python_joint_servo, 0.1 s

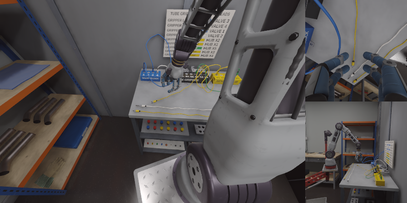R joints 14 13 125 13 40 139, 710 -70 113, 9 13 -99, -95 -29 -12, 34, tips 18 -25 147, 18 25 147, -18 25 147, -18 -25 147. Torso joints 410. Camera 287 166 500, 64 -20 -74, -30 -95 0
arm.servo_j([0.246, 0.233, 2.174, 0.228, 0.691, 2.424])
arm.gripper.move(0.034)
arm.move_thumb(0.018, -0.025, 0.147)
arm.move_index(0.018, 0.025, 0.147)
arm.move_middle(-0.018, 0.025, 0.147)
arm.move_ring(-0.018, -0.025, 0.147)
torso.move(0.410)

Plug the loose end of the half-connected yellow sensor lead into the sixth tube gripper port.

arm.servo_j([0.055, 0.286, 2.178, 0.020, 0.633, 2.791])
arm.move_index(0.018, 0.026, 0.146)
arm.move_middle(-0.018, 0.026, 0.147)
arm.move_ring(-0.018, -0.026, 0.146)
